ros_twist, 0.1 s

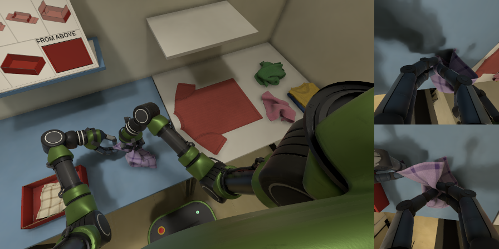R 479 62 101, 3 15 -99, 5 -99 -15, 0, tips 0 -6 143, 12 6 145, -12 7 145. L 523 145 77, -15 -42 -90, 32 -88 36, 0, tips 0 3 146, 12 -5 147, -12 -5 147. Base. Camera 95 -27 842, 46 -21 -86, -41 -91 0

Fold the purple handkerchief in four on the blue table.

right_twist: {linear: {x: 0.008, y: 0.027, z: -0.023}, angular: {x: 0.00, y: 0.00, z: 0.00}}
right_gripper: {position: 0.000}
right_thumb: {thumb_x: 0.000, thumb_y: 0.000, thumb_z: 0.000}
right_index: {index_x: 0.000, index_y: 0.000, index_z: 0.000}
right_middle: {middle_x: 0.000, middle_y: 0.000, middle_z: 0.000}
left_twist: {linear: {x: 0.003, y: 0.025, z: -0.004}, angular: {x: 0.00, y: 0.00, z: 0.00}}
left_gripper: {position: 0.000}
left_thumb: {thumb_x: 0.000, thumb_y: 0.000, thumb_z: 0.000}
left_index: {index_x: 0.000, index_y: 0.000, index_z: 0.000}
left_middle: {middle_x: 0.000, middle_y: 0.000, middle_z: 0.000}
cmd_vel: {linear: {x: 0.000, y: 0.000}, angular: {z: 0.00}}
